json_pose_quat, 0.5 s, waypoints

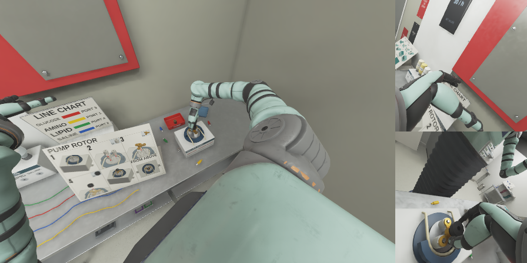R 402 -377 155, 1 1 -100, -38 92 0, 21, tips 12 16 104, 13 63 105, 6 36 62. L 509 46 522, 63 -75 -22, -75 -65 8, 81, tips 13 10 103, 18 -89 104, 3 -89 105. Base. Head -45 52. Camera 48 -55 724, 44 -44 -79, -71 -71 0
{"right": {"position": [0.402, -0.377, 0.155], "rotation": [0.007, -0.194, 0.981, 0.003], "gripper": 0.021, "thumb": [0.012, 0.016, 0.104], "index": [0.013, 0.063, 0.105], "middle": [0.006, 0.036, 0.062]}, "left": {"position": [0.509, 0.046, 0.522], "rotation": [0.288, 0.719, -0.302, 0.556], "gripper": 0.081, "thumb": [0.013, 0.010, 0.103], "index": [0.018, -0.089, 0.104], "middle": [0.003, -0.089, 0.105]}, "base": [0.000, 0.000, 0.000], "head": [-0.784, 0.903]}

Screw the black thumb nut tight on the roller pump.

{"right": {"position": [0.401, -0.378, 0.155], "rotation": [0.003, -0.655, 0.756, 0.001], "thumb": [0.011, 0.015, 0.104], "middle": [0.006, 0.037, 0.062]}, "left": {"position": [0.508, 0.046, 0.522], "rotation": [0.288, 0.718, -0.303, 0.556]}, "head": [-0.782, 0.901]}
